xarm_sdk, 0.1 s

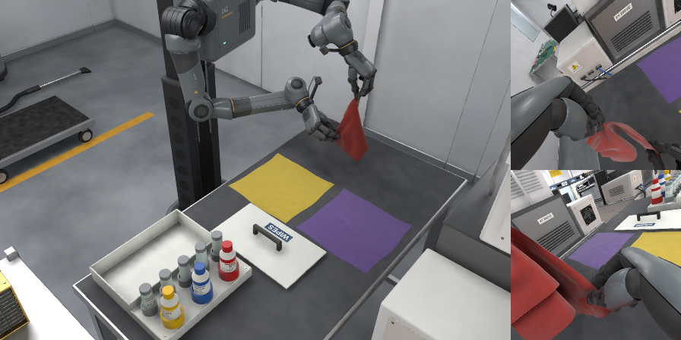R 561 -43 104, 82 24 -53, 25 -97 -4, 0, tips 16 39 124, 24 53 125, 6 50 126, -14 43 56. L 605 -5 259, 0 0 -100, -100 4 0, 0, tips 15 -43 123, 24 -51 124, 6 -51 125, -14 -43 56. Base. Camera 1067 -1325 1039, -42 65 -63, 84 54 0
right.set_servo_cartesian([561.2, -42.7, 104.0, -175.1, -58.1, 10.6])
right.set_gripper_position(0)
right.move_thumb(16.1, 39.1, 124.4)
right.move_index(24.0, 52.6, 125.2)
right.move_middle(5.6, 49.8, 125.9)
right.move_ring(-13.6, 42.8, 56.3)
left.set_servo_cartesian([605.4, -5.2, 259.4, -179.9, -0.1, -92.4])
left.set_gripper_position(0)
left.move_thumb(15.1, -43.4, 123.1)
left.move_index(23.9, -51.2, 123.7)
left.move_middle(5.6, -50.6, 125.2)
left.move_ring(-13.5, -42.6, 56.1)
base.move(0.0, 0.0, 0.0)

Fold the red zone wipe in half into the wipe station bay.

right.set_servo_cartesian([560.4, -49.1, 107.8, -179.0, -56.9, 17.3])
right.move_thumb(21.5, 75.0, 107.1)
right.move_index(22.9, 35.2, 117.4)
right.move_middle(5.6, 31.9, 114.5)
right.move_ring(-13.5, 42.8, 56.2)
left.set_servo_cartesian([600.4, -4.1, 260.7, -179.9, -0.1, -91.9])
left.move_thumb(21.8, -74.1, 106.5)
left.move_index(23.2, -38.0, 117.4)
left.move_middle(5.6, -35.0, 115.9)
left.move_ring(-13.4, -42.6, 56.0)
